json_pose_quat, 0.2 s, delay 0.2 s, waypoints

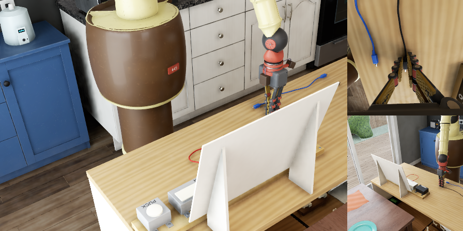R 578 96 22, 0 -1 -100, 97 -24 0, 11. Base. Camera 1255 -1073 881, -60 60 -54, 74 67 -8
{"arm": {"position": [0.578, 0.096, 0.022], "rotation": [0.002, 0.789, 0.615, -0.002], "gripper": 0.011}, "base": [0.000, 0.000, 0.000]}

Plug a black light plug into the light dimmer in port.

{"arm": {"position": [0.587, 0.049, 0.053], "rotation": [0.004, 0.692, 0.722, 0.002], "gripper": 0.000}, "base": [0.000, -0.001, 0.000]}
